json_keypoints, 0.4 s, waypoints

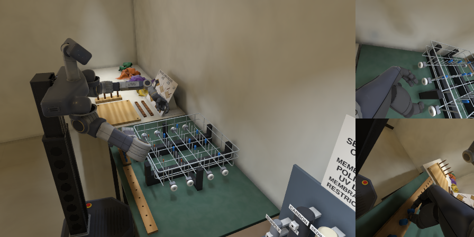R 237 40 30, 15 17 -97, -47 88 8, 1, tips 15 34 125, 16 56 126, 6 43 74, -10 41 65, -22 39 59. L 537 251 171, -16 -87 -47, -90 -6 43, 46, tips 14 -16 124, 23 -77 125, 6 -78 125, -10 -40 66, -22 -39 59. Base. Camera 264 -1349 986, 21 85 -48, 97 -23 0
{"right": {"points": [219.0, 19.1, 146.5, 241.4, 30.6, 28.8, 231.8, 48.6, 30.5], "thumb": [15.1, 34.3, 124.6], "index": [15.9, 56.4, 125.9], "middle": [6.4, 43.2, 73.6], "ring": [-10.1, 40.5, 65.5], "little": [-21.6, 38.9, 58.7]}, "left": {"points": [556.4, 355.6, 227.6, 507.0, 249.3, 185.7, 566.6, 253.3, 157.3], "thumb": [14.4, -16.0, 124.1], "index": [23.4, -76.8, 125.1], "middle": [5.9, -77.6, 125.2], "ring": [-10.0, -40.4, 65.6], "little": [-21.8, -39.4, 59.1]}, "base": [0.0, 0.0, 0.000]}

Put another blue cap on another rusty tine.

{"right": {"points": [221.8, 16.4, 178.6, 244.1, 27.9, 60.8, 234.8, 45.6, 62.5], "thumb": [16.1, 45.4, 121.1], "index": [18.0, 45.2, 121.8], "middle": [6.4, 43.2, 69.5], "ring": [-10.1, 40.5, 61.2], "little": [-20.1, 39.9, 53.9]}, "left": {"points": [556.5, 355.6, 227.6, 507.1, 249.4, 185.6, 566.7, 253.4, 157.3], "thumb": [14.5, -15.7, 124.1], "index": [23.4, -76.9, 125.1], "middle": [5.9, -77.6, 125.1], "ring": [-10.0, -40.4, 65.8], "little": [-21.6, -39.4, 59.1]}}
